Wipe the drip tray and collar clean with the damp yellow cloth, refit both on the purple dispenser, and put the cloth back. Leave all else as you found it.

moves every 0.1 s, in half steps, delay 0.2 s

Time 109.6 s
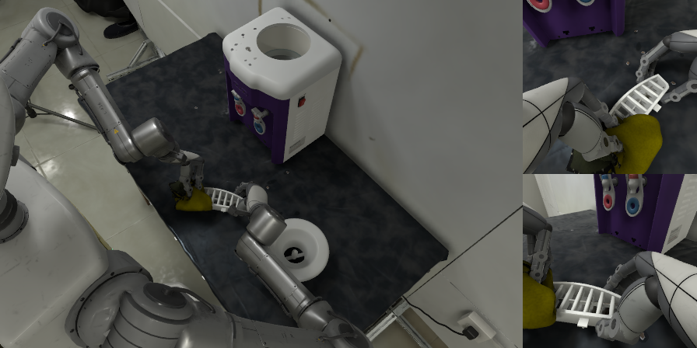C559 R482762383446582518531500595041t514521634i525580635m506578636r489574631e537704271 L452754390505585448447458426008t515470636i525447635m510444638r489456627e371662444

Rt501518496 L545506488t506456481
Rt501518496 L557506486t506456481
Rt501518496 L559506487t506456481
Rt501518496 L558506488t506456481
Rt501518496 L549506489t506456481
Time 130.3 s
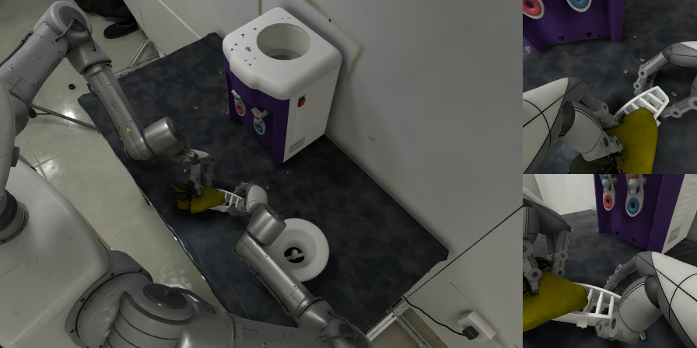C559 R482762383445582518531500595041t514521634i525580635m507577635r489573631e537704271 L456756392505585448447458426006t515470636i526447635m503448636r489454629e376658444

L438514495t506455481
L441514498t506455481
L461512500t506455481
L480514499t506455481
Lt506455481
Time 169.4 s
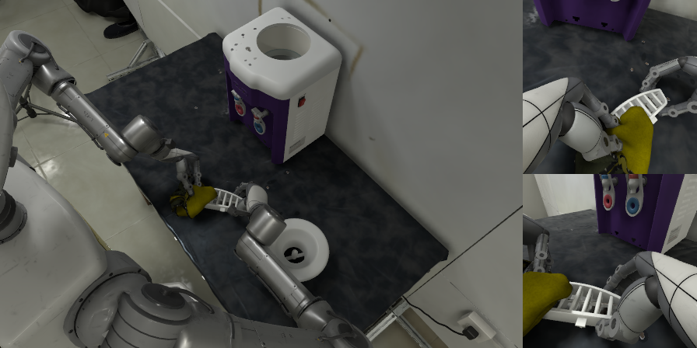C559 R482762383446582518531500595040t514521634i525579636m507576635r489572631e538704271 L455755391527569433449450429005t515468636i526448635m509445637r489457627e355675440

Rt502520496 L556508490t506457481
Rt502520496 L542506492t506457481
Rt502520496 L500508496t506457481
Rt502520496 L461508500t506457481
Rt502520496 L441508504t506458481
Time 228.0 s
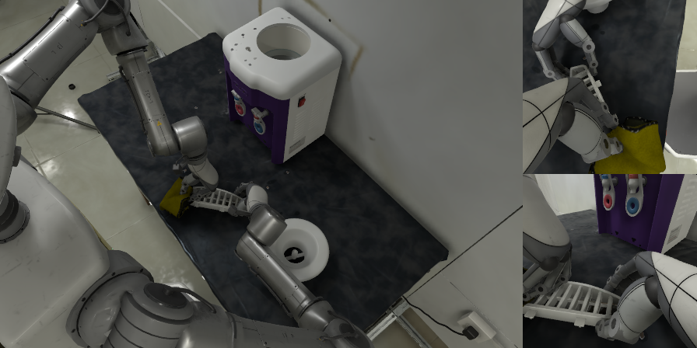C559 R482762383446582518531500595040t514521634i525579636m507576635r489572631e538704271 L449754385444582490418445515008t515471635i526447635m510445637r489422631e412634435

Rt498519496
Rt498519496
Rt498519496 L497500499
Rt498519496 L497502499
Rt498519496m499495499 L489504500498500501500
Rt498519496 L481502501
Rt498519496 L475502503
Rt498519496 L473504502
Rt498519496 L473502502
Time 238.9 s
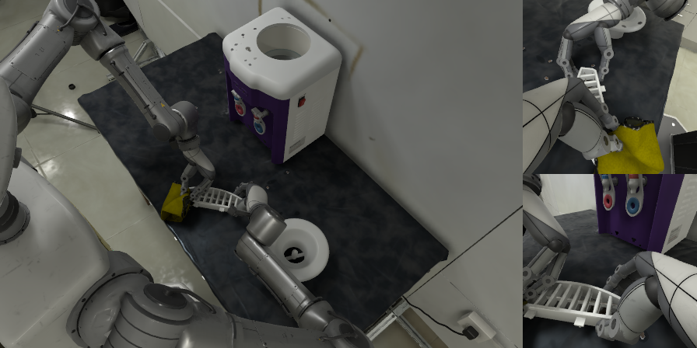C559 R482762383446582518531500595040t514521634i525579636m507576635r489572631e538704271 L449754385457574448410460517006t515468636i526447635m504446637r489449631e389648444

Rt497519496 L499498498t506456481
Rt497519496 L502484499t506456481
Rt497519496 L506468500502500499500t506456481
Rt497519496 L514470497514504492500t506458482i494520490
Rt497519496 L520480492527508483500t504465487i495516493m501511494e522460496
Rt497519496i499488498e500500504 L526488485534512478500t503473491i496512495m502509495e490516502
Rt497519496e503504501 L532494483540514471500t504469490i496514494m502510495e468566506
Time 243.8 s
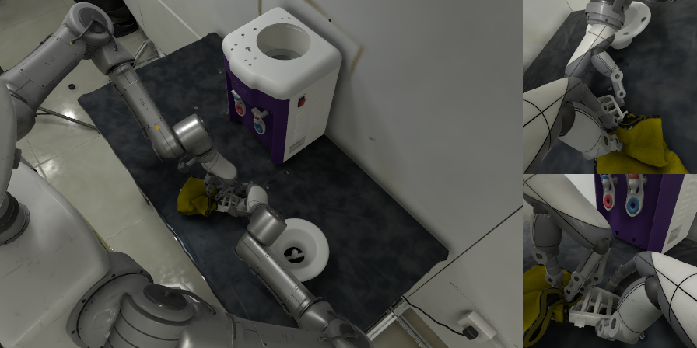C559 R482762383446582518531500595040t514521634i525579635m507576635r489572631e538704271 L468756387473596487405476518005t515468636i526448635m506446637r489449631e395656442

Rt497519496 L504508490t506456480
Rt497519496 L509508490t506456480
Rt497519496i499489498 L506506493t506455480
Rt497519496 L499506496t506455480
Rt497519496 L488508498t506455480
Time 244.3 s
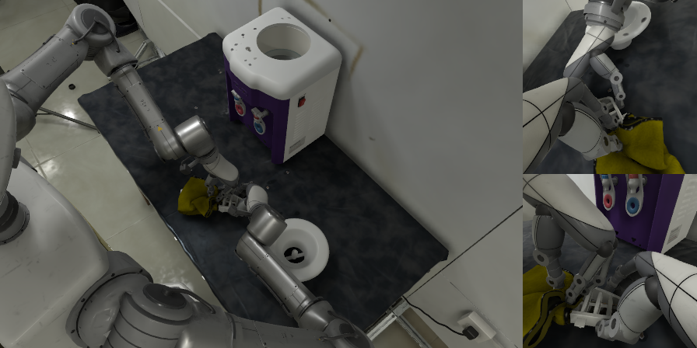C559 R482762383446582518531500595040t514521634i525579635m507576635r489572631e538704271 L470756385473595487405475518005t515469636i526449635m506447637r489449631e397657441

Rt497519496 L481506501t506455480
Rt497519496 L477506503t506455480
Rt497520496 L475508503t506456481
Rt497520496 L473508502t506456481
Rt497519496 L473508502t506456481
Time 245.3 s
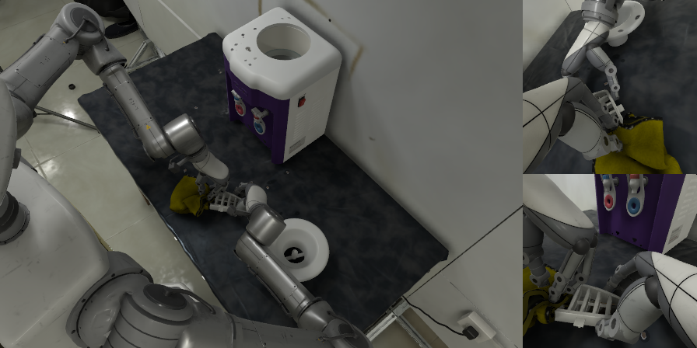C559 R482762383445582518531500595040t514521634i525579635m507576635r489572631e538704271 L462755387474596487405476518005t515468636i526448635m506446637r489449631e389657443

Rt497519496 Lt506456480
Rt497519496 Lt506456481
Rt497519496 L497490499t506456481
Rt497519496 L496474500t506456481
Rt496519496 L479468506t506456481
Rt496519496 L447468519t506456481
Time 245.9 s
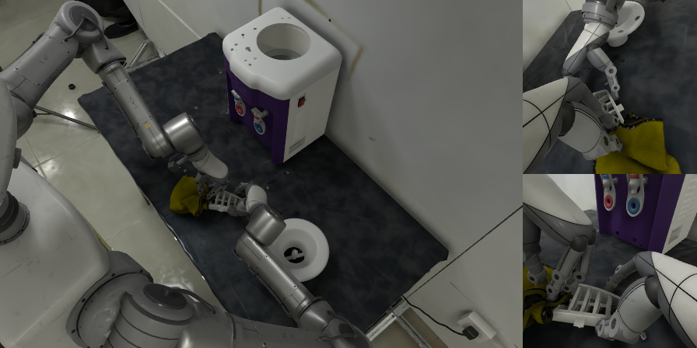C559 R482762383445582518531500595040t514521634i525579635m507576635r489572631e538704271 L462752387473596487405476518005t515468636i526448635m506446637r489449631e389655443

Rt496519496 L419476530t506456481
Rt496519496 L403486537t506456481
Rt496519496 L400494536t506456481e412466505
Rt496519496 L409498532t506456481e418468499
Rt496519496 L427498527t506456481e431474495
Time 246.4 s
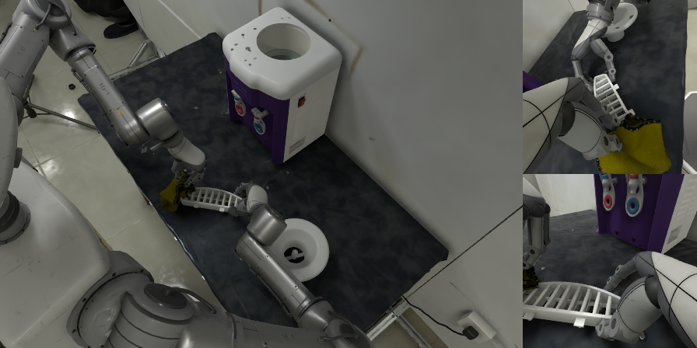C559 R482762383446582518531500595040t514521634i525579635m507576635r489572631e538704271 L441748395474596488404477518005t515468636i526448635m506446637r489449631e366647445

Rt496519496 L444498520t506456481e454478493
Rt496519496 L464498512t506458483i494518491m499513493
Rt496519496 Lt504466488i495514494m499511494
Rt496519496 Lt503474493i497510496m500508496
Rt496519496 L499500498501500502500t503474492
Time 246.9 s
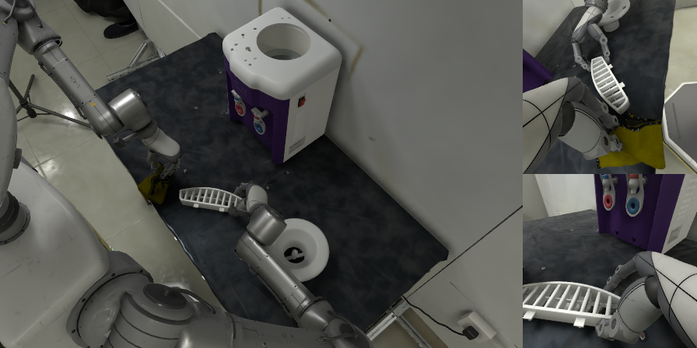C559 R482762383446582518531500595040t514521634i525579635m507576635r489572631e538704271 L428747400474596487405476518006t515468636i526447635m506446637r489449631e353643444

Rt496519496 Lt503474492
Rt496519496 L499498498501500502500t504472491i496512495m499509495
Rt496519496 Lt504468489i495513494m498510494
Rt496519496 Lt504465487i494515493m498512493
Rt496519496m501496500 Lt505462485i493517492
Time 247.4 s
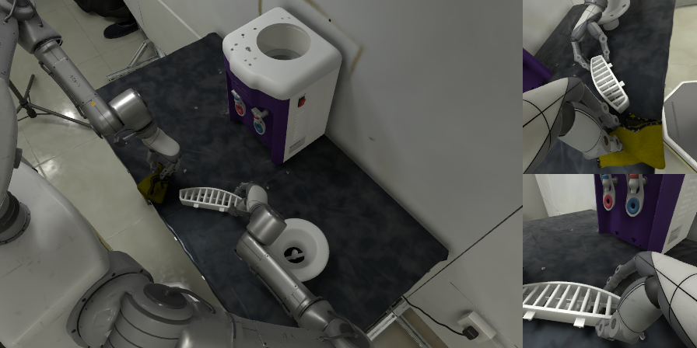C559 R482762383446582518531500595040t514521634i525579635m507576635r489572631e538704271 L428747400473595487405475518006t515468636i527447635m507445637r489449631e354642444

Rt496519496 Lt504466487i495516493m499512494
Rt496519496m500496499 Lt505464487i495518492
Rt496519496 Lt504467488i493514494
Rt496519496 Lt503475492i494509496m501509495
Rt496519496 Lt503473491i495511495
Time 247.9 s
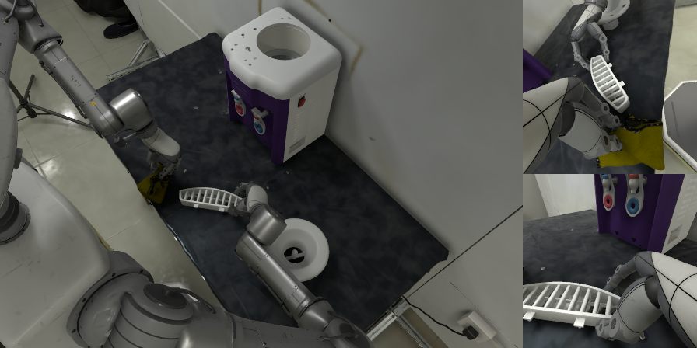C559 R482762383446582518531500595040t514521634i525579635m507576635r489572631e538704271 L428748400473595487405475518005t515468636i527447635m505445637r489449631e354642444

Rt496519496 Lt504469489i496514494m501511494
Rt496519496 Lt504472491i496512495m500510495
Rt496519496 Lt503474492i498511496m499509496
Rt496519496 Lt503474492
Rt496519496 Lt503474492
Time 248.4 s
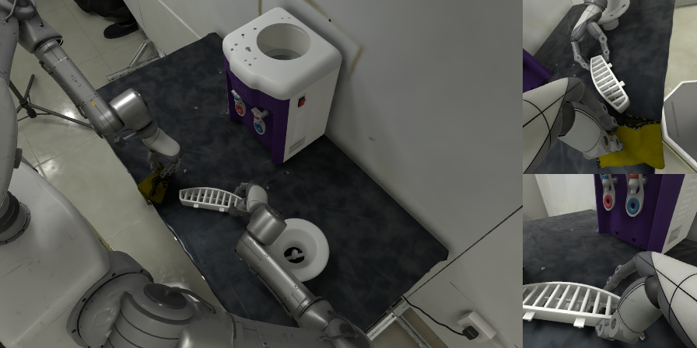C559 R482762383446582518531500595040t514521634i525579635m507576635r489572631e538704271 L428748400473595487405475518006t515468636i524447635m508445637r489449631e354642444

Rt496519496 Lt503474492
Rt496519496 Lt503474492i498512495
Rt496519496 Lt503474492
Rt496519496 L500498496t503474492
Rt496519496 L516498487500498511500t503474492
Rt496519496 L536498477499496524500t503474492
Rt496519496 L560496467500494539500t504471490i496514494m499510494
Rt496519496 L576496459502494547500t504467488i496515493m499511494
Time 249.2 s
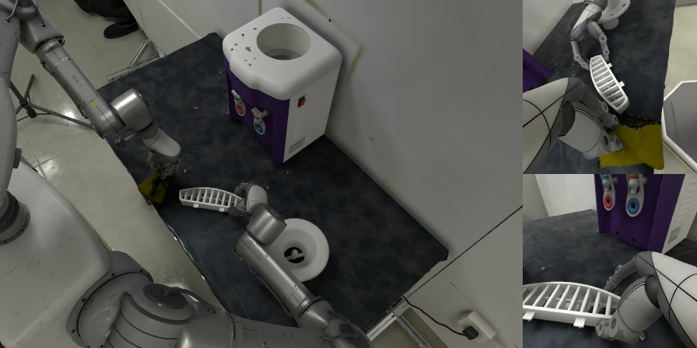C559 R482762383446582518531500595040t514521634i525579635m507576635r489572631e538704271 L430747398468594487406470517006t515468636i525446636m507445637r489449631e364641445

Rt496519496 L586500457503496540500t505464486i495517492m498512493
Rt496519496 L590504462503498529500t505461484i493517492m498513493
Rt496519496 L577510471501498514500t506457482i492517492m498514493
Rt496519496 L557514481t506456481i493520490
Rt496519496 L531518492t506456480
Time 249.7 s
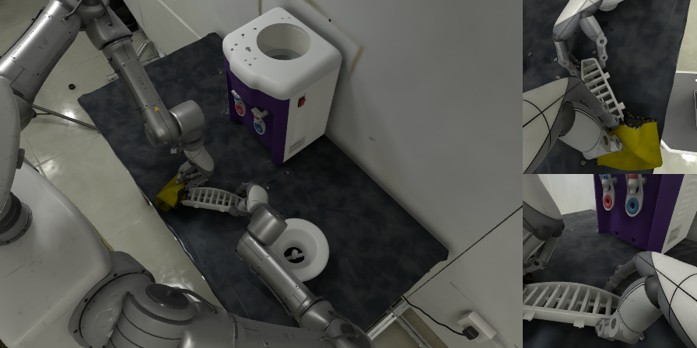C559 R482762383445582518531500595040t514521634i525579635m507576635r489572631e538704271 L451748389439578485421440513005t515468636i526448635m509446636r489449631e407636438

Rt496519496 L512522497t506458482i494518491m496513493e520514492
Rt496519496 L502524499t505462484i494516492m496512493e513516495
Rt496519496 L498522501t504470489i496512494m497509495
Rt496519496 L496514500t503473491i496511495
Rt496519496 Lt503474492i495510496m500509496
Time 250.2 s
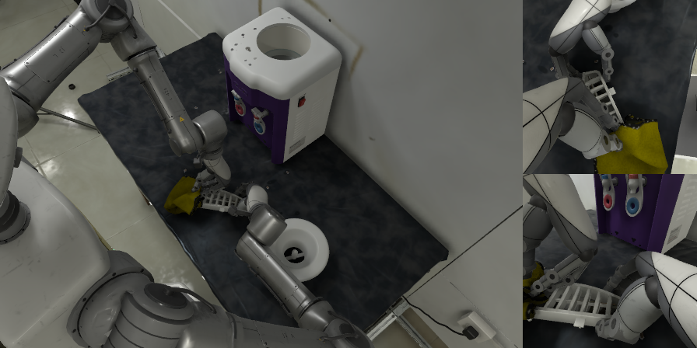C559 R482762383446582518531500595040t514521634i525579635m507576635r489572631e538704271 L458754387439578485421440512005t515467636i526448635m506446637r489449631e413641435

Rt496519496 L497502499t503473491i496511495
Rt496519496 Lt504469490i496514494m498510495
Rt496519496i500489498 Lt504466487i495516493m498511494
Rt496519496 Lt505462485i493517492m499512493
Rt496519496 Lt505459483i492517492m500513493
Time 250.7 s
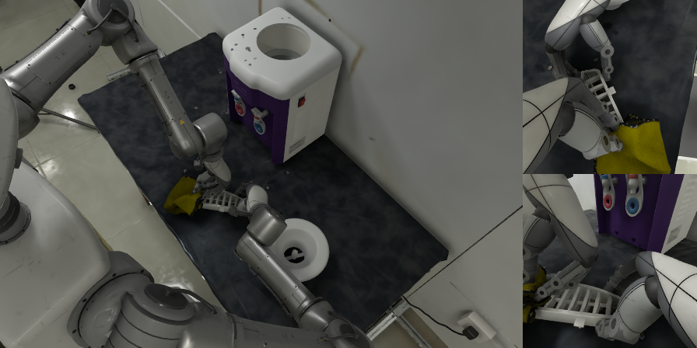C559 R482762383446582518531500595040t514521634i525579636m507576635r489572631e538704271 L458755387439578485421440512005t515468636i528448635m506446637r489449631e413642435

Rt496519496 Lt506456481i492518491m499514493
Rt496519496 Lt506456481
Rt496519496 Lt506456480i493519490
Rt496519496 Lt506457480
Rt496519496 Lt506457480
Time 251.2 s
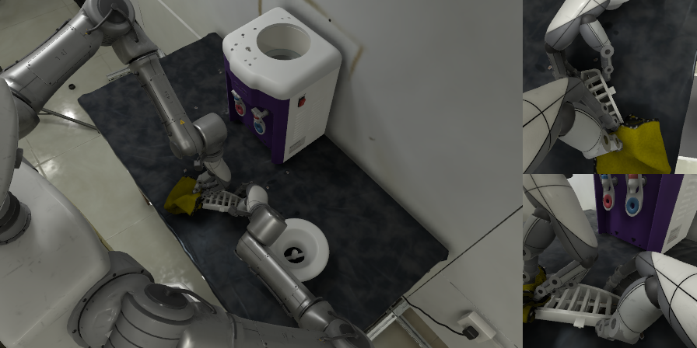C559 R482762383446582518531500595040t514521634i526579636m507576635r489572631e538704271 L458755387439578485421440512004t515467636i525448635m505446637r489449631e413642435

Rt496519496 L494500496t506457481
Rt496519496 L493500488501500497500t506457481m500514492
Rt497519496 L491500488501502497500t506457481
Rt497519496 L492502501t506457481
Rt497519496 L495502515t506457481m497513492
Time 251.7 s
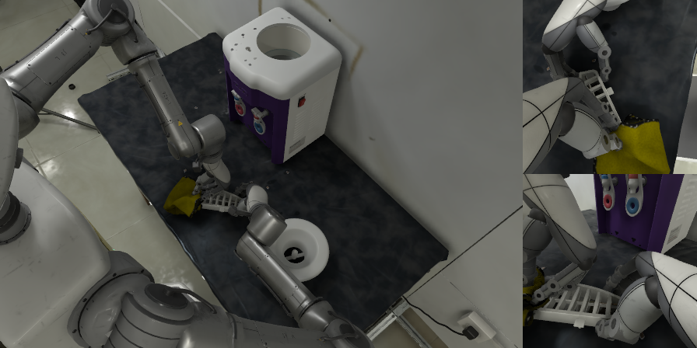C559 R482762383446582518531500595040t514521634i526578636m507576635r489572631e538704271 L457755386440579486420441513004t516466636i526447635m509446637r489449631e412642436

Rt497519496 L496502523t506457481
Rt497519496 L494502517t506457481
Rt497519496 L491502499t506458481
Rt497519496i498489498 L490502485t506458481
Rt497519496 L487502479t506458481
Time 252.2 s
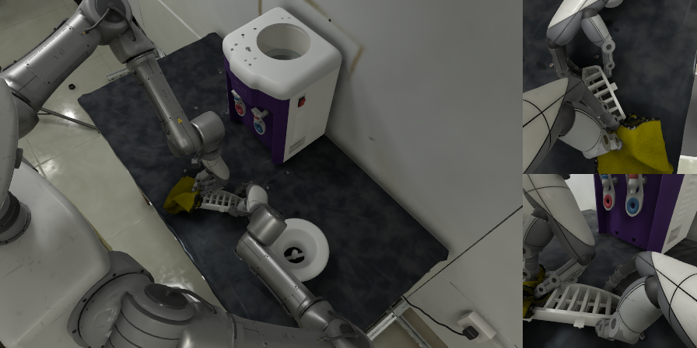C559 R482762383446582518531500595040t514521634i526578636m507576635r489572631e538704271 L456756389440579486420441513003t516466636i526447635m502447636r488450631e411642436

Rt497519496 L490502485t506458481
Rt497519496 L492502501t506458481
Rt497519496 L493502516t506458481
Rt497519496 L494504524t506458481
Rt497519496 L494502517t506458481
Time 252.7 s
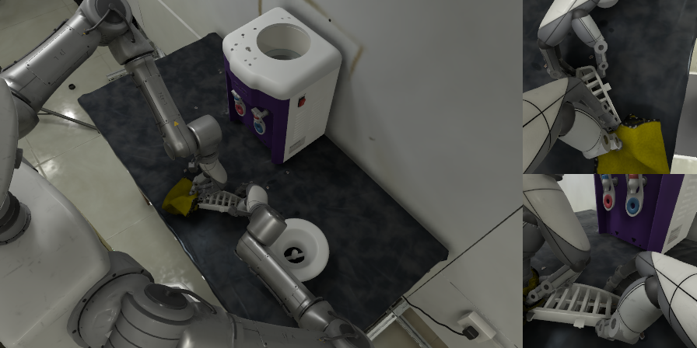C559 R482762383446582518531500595040t514521634i525578636m507576635r489572631e538704271 L455756387440579486420441513003t516466636i526447635m502447636r488450631e410642437

Rt497519496 L491502499t506458481
Rt497519496 L490502485t506458481
Rt497519496 L489502478t506458481
Rt497519496 L489502483t506458481m503512494
Rt497519496 L491502499t506458481
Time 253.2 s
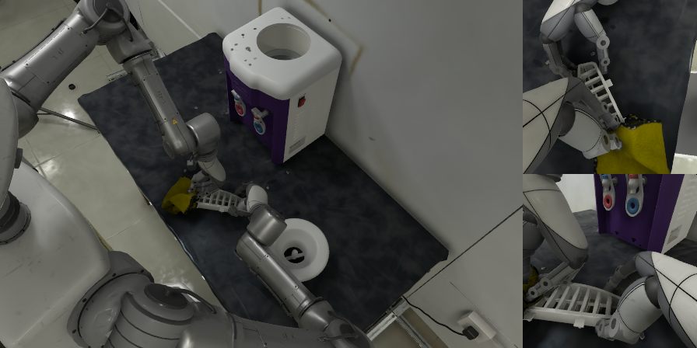C559 R482762383446582518531500595040t514521634i525578636m507576635r489572631e538704271 L453756387440579486420441513003t516466636i526447635m502447636r488450631e409643437

Rt497519496 L493504516t506458481
Rt497519496 L494504522t506458481
Rt497519496 L494502517t506458481m497513493
Rt497519496 L490502502t506458481
Rt497519496 L488504486t506458481
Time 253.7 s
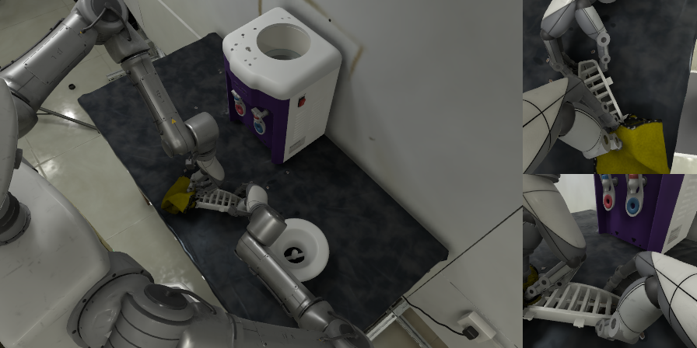C559 R482762383446582518531500595040t514521634i525579636m507576635r489572631e538704271 L453756390440579486420441513003t516466636i527447635m507446637r489449631e408642438

Rt497519496 L486504480t506458481
Rt497519496 L487502484t506458481
Rt497519496 L489504500t506458481
Rt497519496 L493504514t506458481
Rt497519496 L494504522t506458481
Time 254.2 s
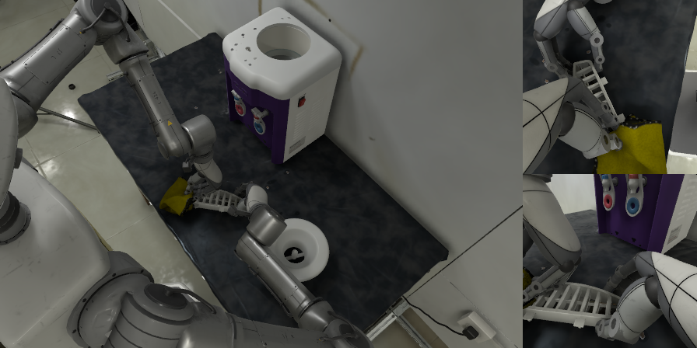C559 R482762383446582518531500595040t514521634i525578636m507576635r489572631e538704271 L451756387440579486420441513003t516466636i526447635m504448636r489449631e407643438

Rt497519496 L495504519t506458481
Rt497519496 L492502501t506458481
Rt497519496 L488502486t506458481
Rt497519496 L486504480t506458481
Rt497519496 L487504484t506458481
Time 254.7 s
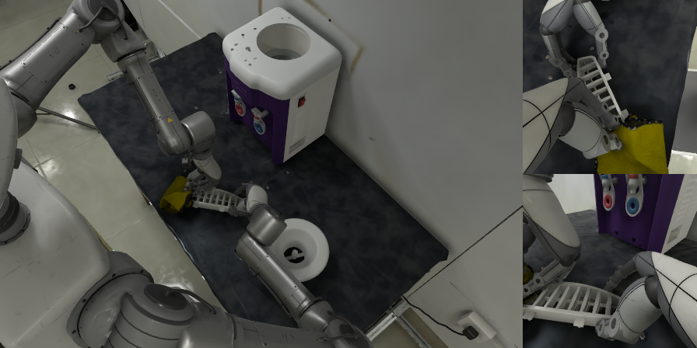C559 R482762383446582518531500595040t514521634i525578636m507576635r489572631e538704271 L450756389440579486420441513003t516466636i526447635m504448636r489449631e406643439

Rt497519496 L491504499t506457481
Rt497519496 L493504516t506458481
Rt497519496 L494502524t506458481
Rt497519496 L494502517t506458481
Rt497519496 L492504501t506458481
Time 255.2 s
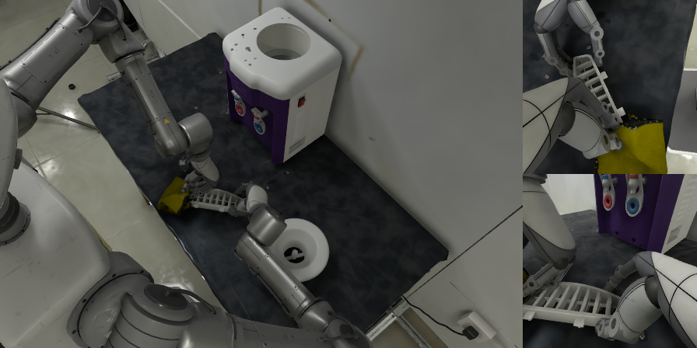C559 R482762383446582518531500595040t514521634i525579636m507576635r489572631e538704271 L449756390440579486420441513003t516466636i526447635m504447636r489449631e404643439

Rt497519496 L488504487t506458481
Rt497519496 L486504480t506458481
Rt497519496 L486504482t506458481
Rt497519496 L489502500t506458481
Rt497519496 L493504514t506458481
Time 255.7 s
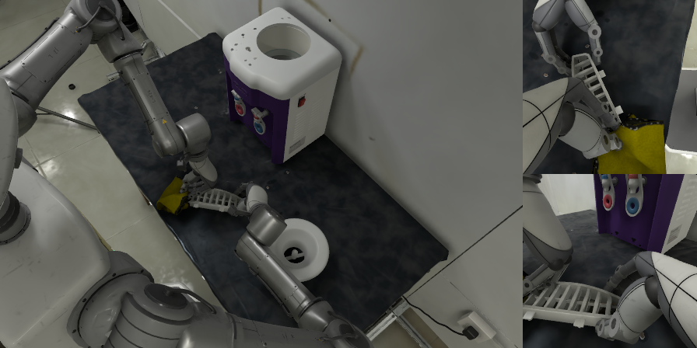C559 R482762383446582518531500595040t514521634i525578636m507576635r489572631e538704271 L447756387440579486420441513003t516466636i526447635m504448636r489449631e404644439

Rt497519496 L494504522t506458481
Rt497519496 L492502518t506458481
Rt497519496 L490504502t506458481
Rt497519496 L487504488t506458481
Rt497519496 L486504480t506458481
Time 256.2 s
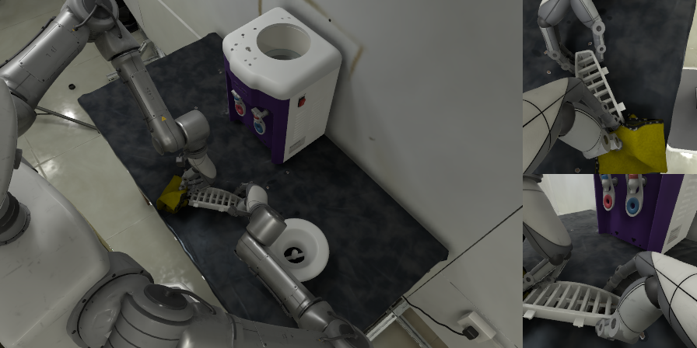C559 R482762383446582518531500595040t514521634i525579636m507576635r489572631e538704271 L447756390440579486420441513003t516466636i526447635m504448636r489449631e402643440

Rt497519496 L487504484t506458481
Rt497519496 L489504500t506458481
Rt497519496 L491504514t506458481
Rt497519496 L490506523t506458481
Rt497519496 L490506519t506458481
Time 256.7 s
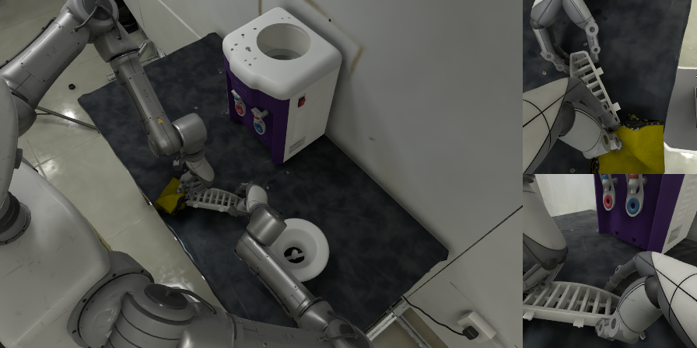C559 R482762383445582518531500595040t514521634i525579636m507576635r489572631e538704271 L445756389440579486420441513003t516466636i526447635m504447636r489449631e401643440

Rt497519496 L487506501t506458481
Rt497519496 L484506487t506458481
Rt497519496 L483506479t506458481
Rt497519496 L483506483t506458481
Rt497519496 L485506500t506458481
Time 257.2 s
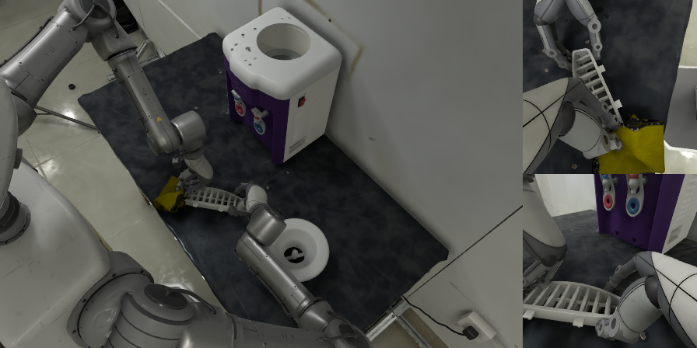C559 R482762383445582518531500595039t514522634i525579636m507576635r489572631e538705271 L444756389440579486420441513003t516466636i526447635m504448636r489449631e400644441

Rt497519496 L489506515t506457481
Rt497519496m499495499 L490506523t506457481
Rt497519496 L490506519t506457481
Rt497519496 L490506502t506457481
Rt497519496 L489506489t506457481
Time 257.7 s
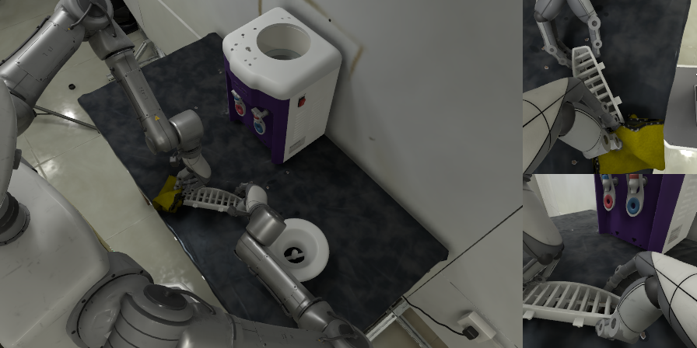C559 R482762383445582518531500595039t514522634i525579636m507576635r489572631e538704271 L443756391440579486420441513003t516466636i526447635m504448635r489449631e399643441

Rt497519496 Lt506457481
Rt497519496 Lt506457481
Rt497519496 Lt506457481
Rt497519496 Lt506457481
Rt497519496 Lt506457481
Rt497519496 L497492499t506457481
Rt497519496 L496474500t506457481
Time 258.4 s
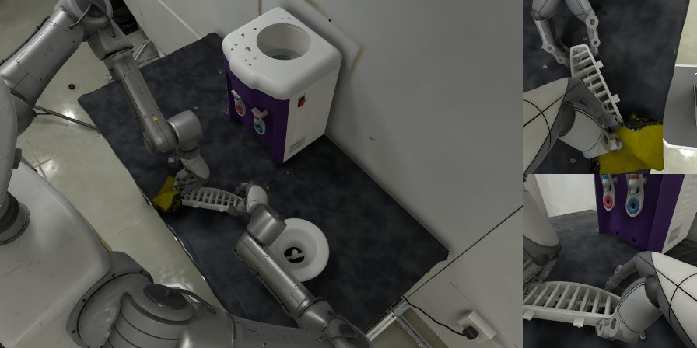C559 R482762383446582518531500595039t514522634i525579636m506576636r489572631e538704271 L442756390440579486420441513002t516466636i526447635m504448635r489449631e398643441

Rt497519496 L482464509500500494500t506458481
Rt497519496 L455464527499502477500t505463485i494517492m502510495
Rt497519496 L430474541498502464500t504467487i494515493m502509495
Rt497519496 L417484546499502460500t504467488
Rt497519496 L423492544500502461500t505464486i493517492m498511494
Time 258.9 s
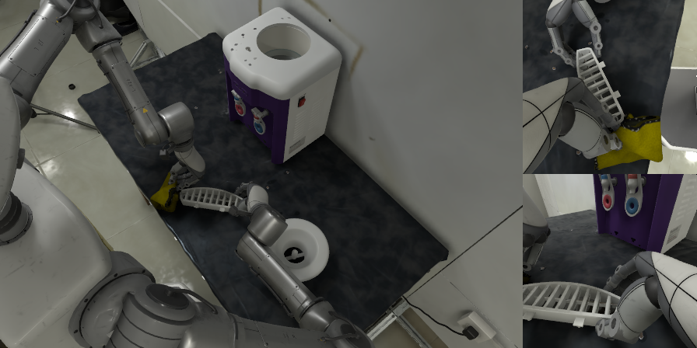C559 R483762383445582518531500595039t514522634i525578636m506576636r489572631e538704271 L437749394449585486414451514003t516466636i526446636m507447637r489449631e377639445

Rt497519496 L440496533499502470500t505462484i491517492m498513493
Rt497519496 L461498520499502481500t505459481i490519490m498514492
Rt497519496 L484498509t505460481i492522489
Rt497519496 L496500501t505461482
Rt497519496 Lt505461483i492521490
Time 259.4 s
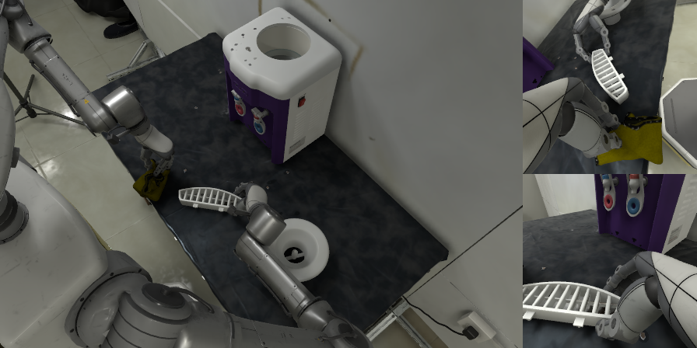C559 R482762383446582518531500595039t514522634i525578636m506576636r489572631e538704271 L422748403474596487404476515003t516464635i527446636m510445637r489449631e346641442

Rt497519496 Lt504467487i494518492m496512494
Rt497519496 Lt503475491i495514494m496510495
Rt497519496 Lt503478493i495512495m497509496
Rt497519495 Lt503476492i495513495m499510495
Rt497519495r500499500 Lt503472490i495516493m499511494
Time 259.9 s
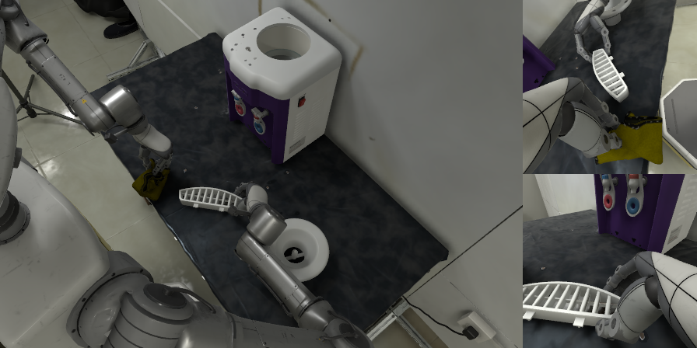C559 R482762383446582518531500595039t514522634i525578636m506576636r489572631e538704271 L422748404474596486404476515004t516465636i527445636m507445637r489449631e346641442

Rt496519496 Lt504469488i495518492m499512494
Rt496519496r500498500 Lt504468488
Rt496519496 Lt503477492i493510496m500509495
Rt496519496 Lt503476492
Rt496519496 Lt503475492m499510495
Rt496519496 Lt503477492m499509495
